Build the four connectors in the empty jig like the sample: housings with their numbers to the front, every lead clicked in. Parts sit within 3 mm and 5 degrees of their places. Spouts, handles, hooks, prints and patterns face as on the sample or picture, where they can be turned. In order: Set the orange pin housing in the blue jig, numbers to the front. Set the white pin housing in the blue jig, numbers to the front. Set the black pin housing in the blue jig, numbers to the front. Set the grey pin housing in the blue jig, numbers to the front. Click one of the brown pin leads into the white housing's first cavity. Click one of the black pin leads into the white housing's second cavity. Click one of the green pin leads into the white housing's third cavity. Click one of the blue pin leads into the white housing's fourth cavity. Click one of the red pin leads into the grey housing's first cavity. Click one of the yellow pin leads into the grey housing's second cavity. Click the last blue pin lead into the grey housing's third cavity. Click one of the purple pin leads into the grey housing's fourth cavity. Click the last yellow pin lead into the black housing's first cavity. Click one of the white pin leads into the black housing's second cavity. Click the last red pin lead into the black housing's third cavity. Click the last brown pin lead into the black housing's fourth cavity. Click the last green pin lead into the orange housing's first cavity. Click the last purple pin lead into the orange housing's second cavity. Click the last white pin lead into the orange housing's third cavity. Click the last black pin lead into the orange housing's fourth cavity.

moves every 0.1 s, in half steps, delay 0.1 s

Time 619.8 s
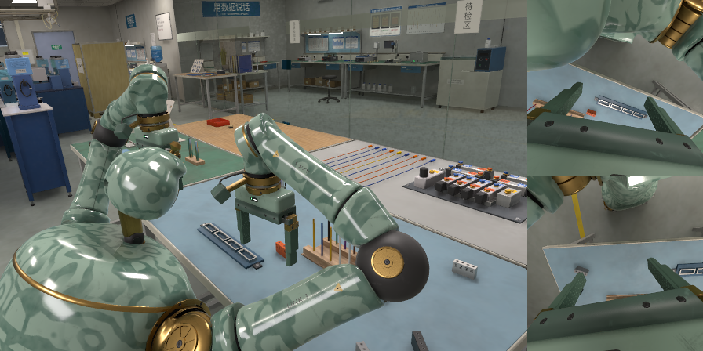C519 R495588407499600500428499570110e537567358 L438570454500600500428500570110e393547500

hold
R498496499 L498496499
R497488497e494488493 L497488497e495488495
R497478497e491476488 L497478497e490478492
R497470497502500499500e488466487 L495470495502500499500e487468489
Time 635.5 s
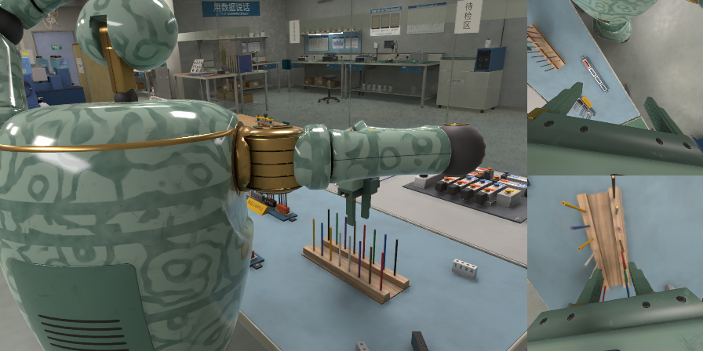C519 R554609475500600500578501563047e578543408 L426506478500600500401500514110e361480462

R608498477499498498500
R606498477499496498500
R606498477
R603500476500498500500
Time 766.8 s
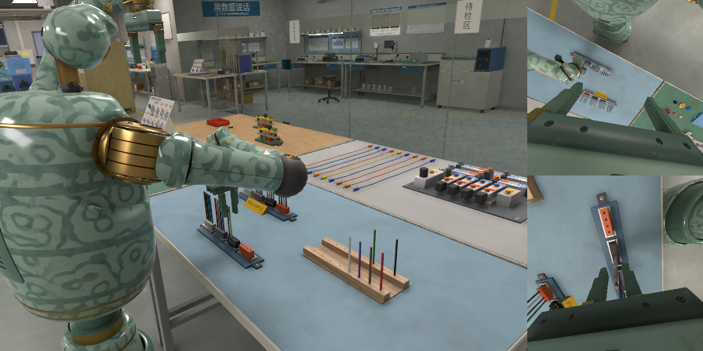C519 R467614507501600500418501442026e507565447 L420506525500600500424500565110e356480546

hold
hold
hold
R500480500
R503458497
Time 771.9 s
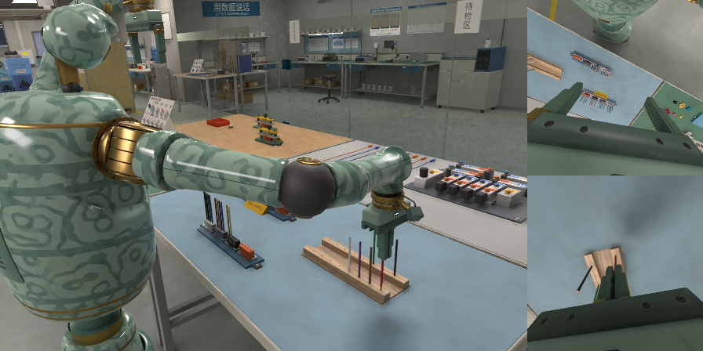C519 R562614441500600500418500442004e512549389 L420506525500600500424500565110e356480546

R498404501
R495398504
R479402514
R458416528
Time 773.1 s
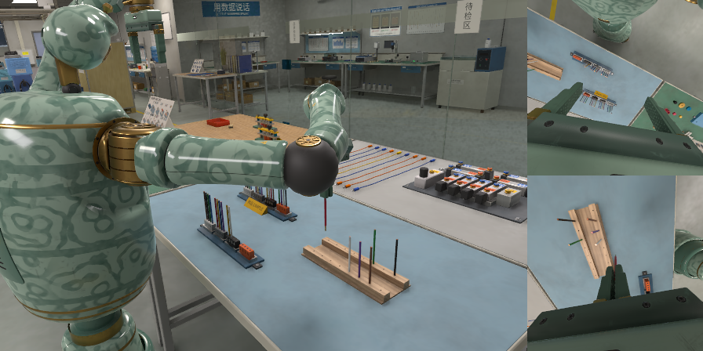C519 R529585463501600499418500442004e514542393 L420506525500600500424500565110e356480546

R413520559
R413520559
R413520559
R413520559
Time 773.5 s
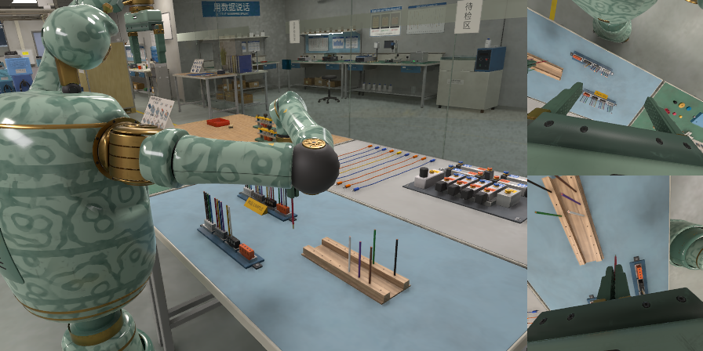C519 R510589477501600500418500442004e517547405 L420506525500600500424500565110e356480546

R413518559
R413518559
R410520558
R414520557502500501500
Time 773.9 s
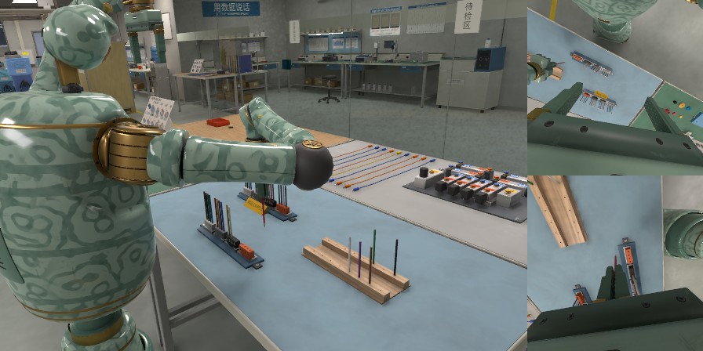C519 R490594490501600499418500442004e517552424 L420506525500600500424500565110e356480546

R418526556
R426534549
R451542532
R476546517
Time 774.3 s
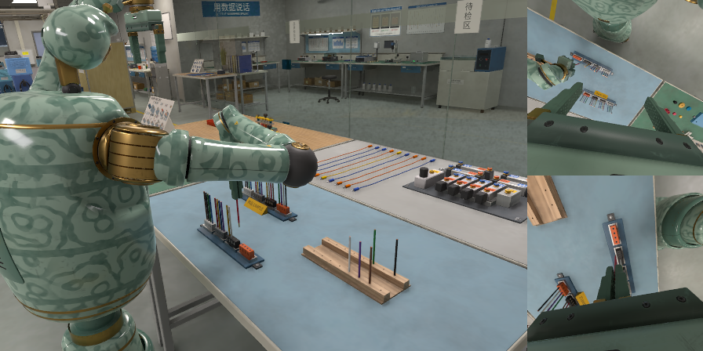C519 R472600502501600499418500443004e511558443 L420506525500600500424500565110e356480546

R493536504
R498520501
hold
hold
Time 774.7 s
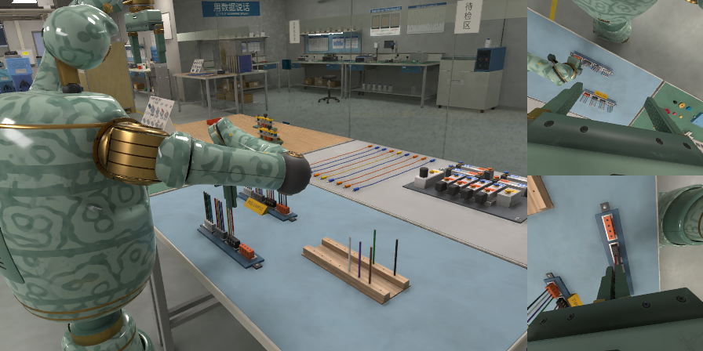C519 R469608505500600500418500443004e509563445 L420506525500600500424500565110e356480546

hold
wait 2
R499506498
R499514498
R499514498
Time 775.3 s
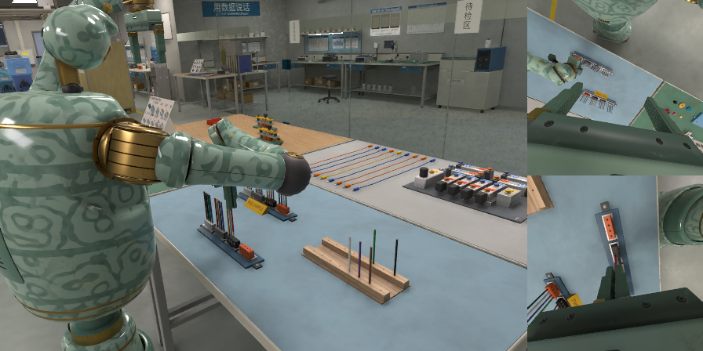C519 R469609505501600500418500442004e509564445 L420506525500600500424500565110e356480546

R498512499
R498512501
R498514501
R500518500
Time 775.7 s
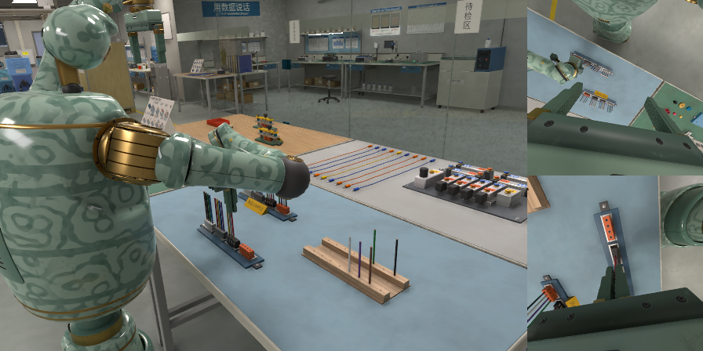C519 R469612504501600500418500443004e508565444 L420506525500600500424500565110e356480546

R500520500
R500516500501500502500
R498514501
hold
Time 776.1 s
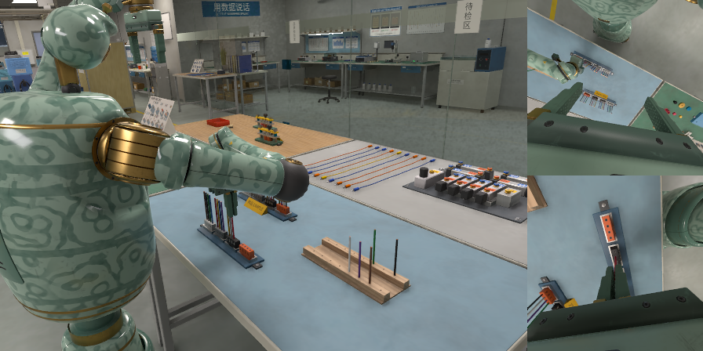C519 R469614504501600500418500443004e508567444 L420506525500600500424500565110e356480546

hold
R500508500
R500502500501498502522
R500500500
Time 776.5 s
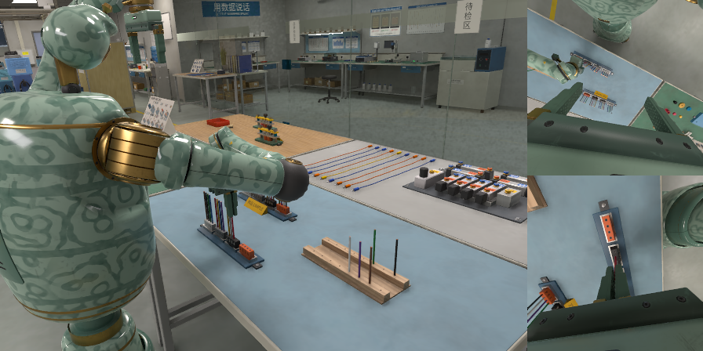C519 R469614504501600499418500442004e508567444 L420506525500600500424500565110e356480546

hold
R498500499
hold
hold
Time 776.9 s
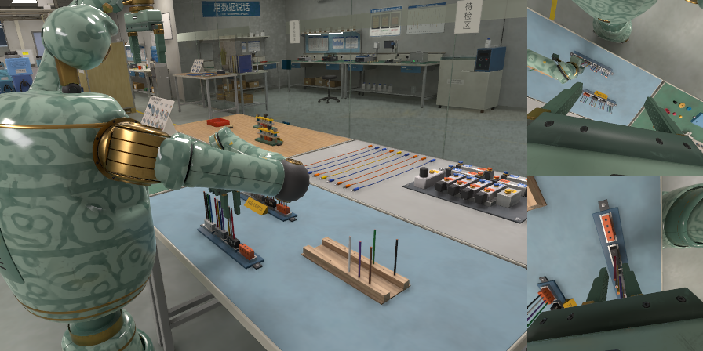C519 R469614504500600499419500442026e508567444 L420506525500600500424500565110e356480546

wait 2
R500478500
R504456499
R521442486
R542438472
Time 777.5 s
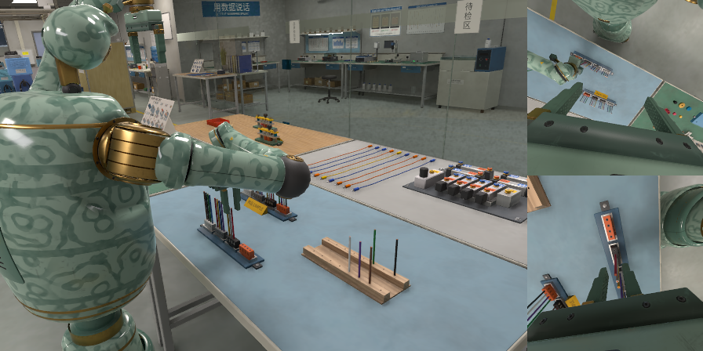C519 R469611505500600500419500442026e509564444 L420506525500600500424500565110e356480546

R563460458
R581486447
R587498441
R589500440
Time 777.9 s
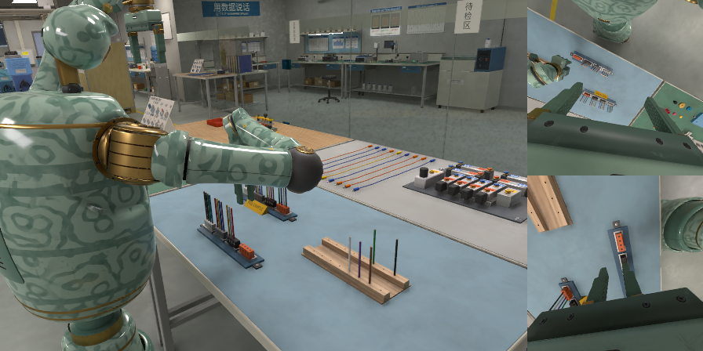C519 R483601496500600500419500442026e515557431 L420506525500600500424500565110e356480546

R589500440
R588502443
R588502443498502499500
R587500441
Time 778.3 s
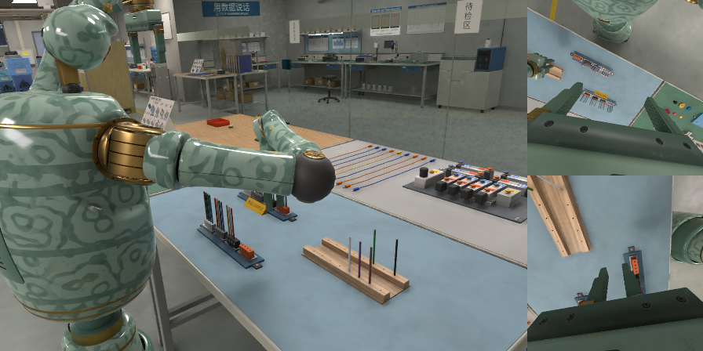C519 R500601484499600501419500442026e517554411 L420506525500600500424500565110e356480546

R588500443499500498500
R590500442
R590500442
R589500440
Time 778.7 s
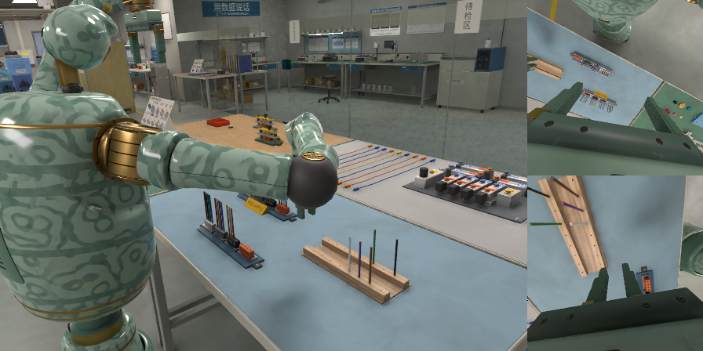C519 R523601470500600500418500442026e515550397 L420506525500600500424500565110e356480546

R589500440
R588502443
R586506443
R581514447498500499500
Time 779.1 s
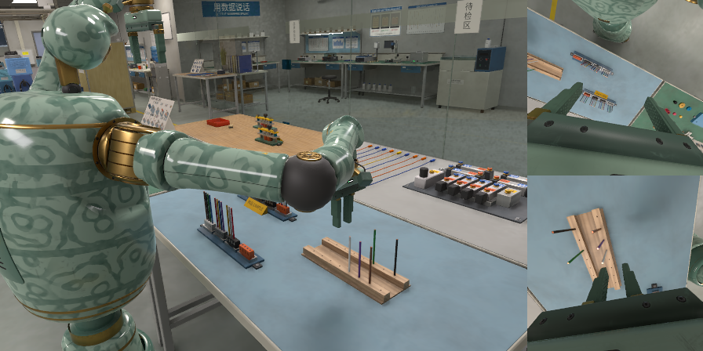C519 R543601457499600501418500442026e513547390 L420506525500600500424500565110e356480546

R555530464
R528542482
R511534495
R502518499
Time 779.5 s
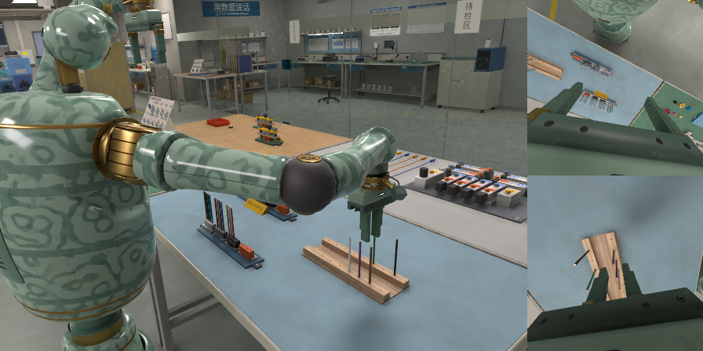C519 R556608448499600500419499442026e513549390 L420506525500600500424500565110e356480546

R498508501
hold
hold
hold
hold
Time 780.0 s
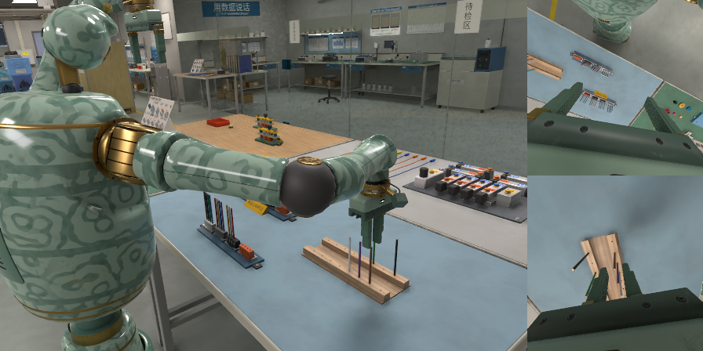C519 R556610448500600500418500442026e513550390 L420506525500600500424500565110e356480546

R500514500
R502530499
R502536499
R500530500
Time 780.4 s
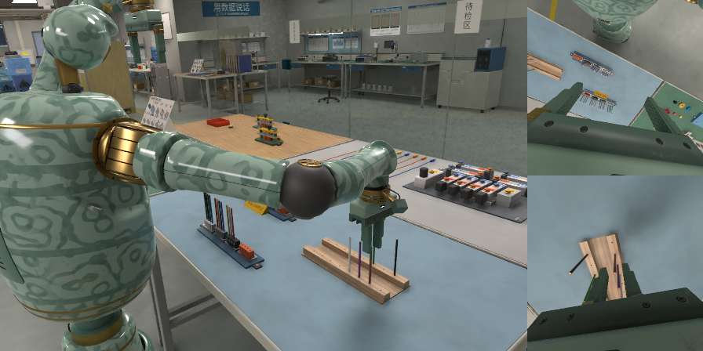C519 R557615448500600500418500442026e513551390 L420506525500600500424500565110e356480546

R498516501
R500504500
hold
hold
R500498500500500500474
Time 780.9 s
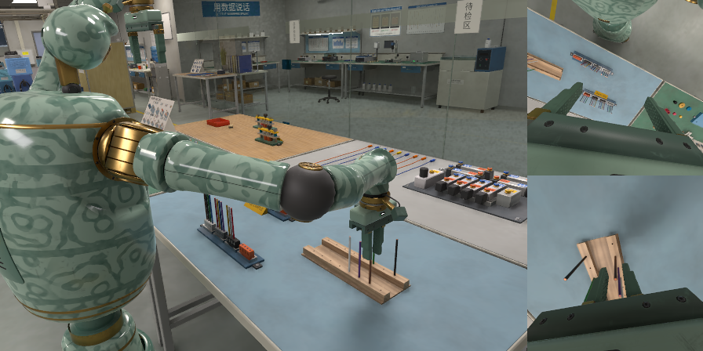C519 R557618448500600500418500442026e513552391 L420506525500600500424500565110e356480546

hold
hold
hold
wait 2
R498480499
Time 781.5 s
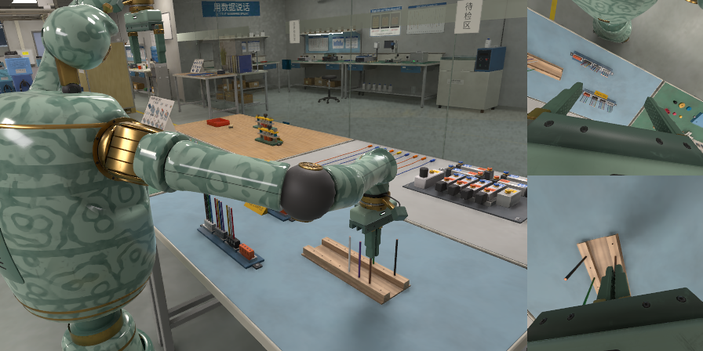C519 R557618448500600500418500442004e513552391 L420506525500600500424500565110e356480546

R498458499
R500434500e500472494
R500414500
R498402501
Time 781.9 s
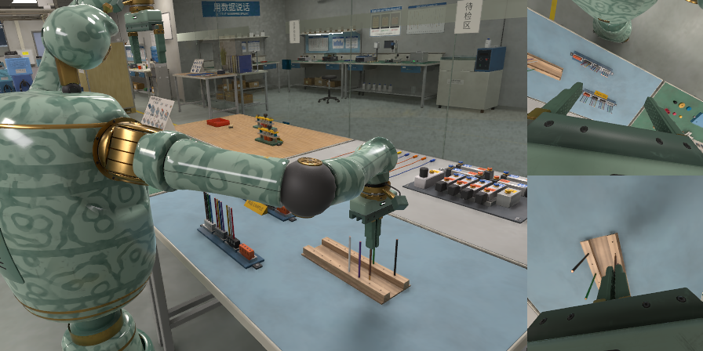C519 R557610448500600500418500442004e513549390 L420506525500600500424500565110e356480546

R493400504
R477402515
R456418529
R433450543
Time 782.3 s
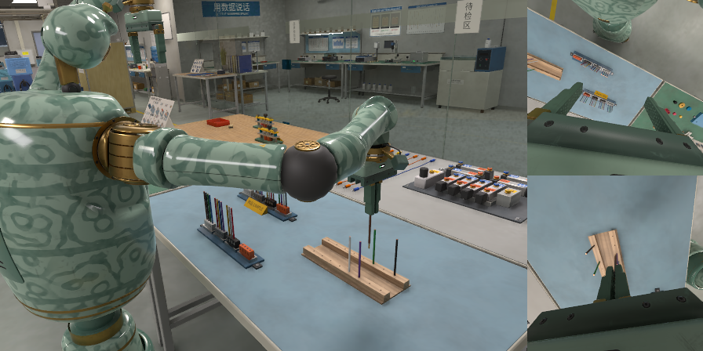C519 R554588449500600500418500442004e513542390 L420506525500600500424500565110e356480546

R417486552
R411508555
R408518556
R410522556502500501500
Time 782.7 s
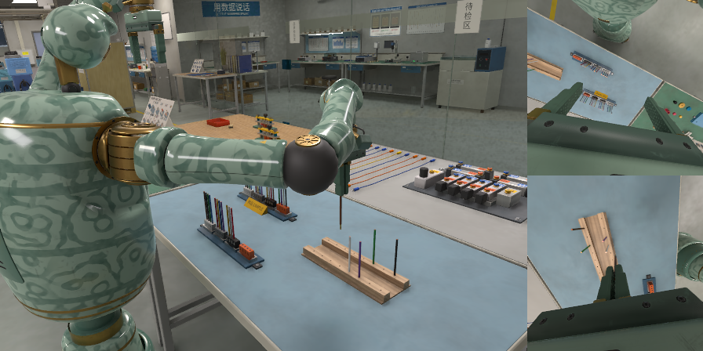C519 R540582459501600499419500442004e514542393 L420506525500600500424500565110e356480546

R410524556
R408524556
R410522556
R410522558
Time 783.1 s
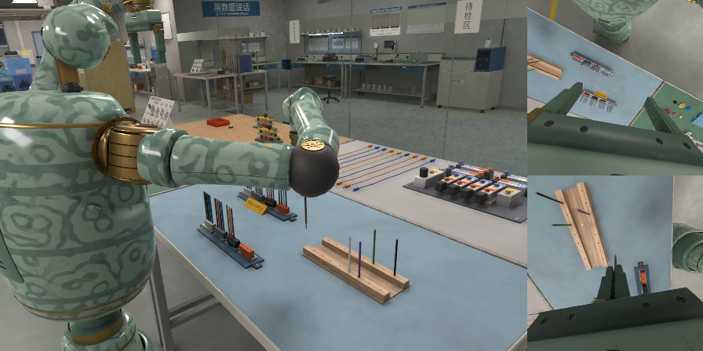C519 R520586471501600500418500442004e516546401 L420506525500600500424500565110e356479546

R410522556e505522565
R411522553e502520568
R410522556502500501500
R411520555
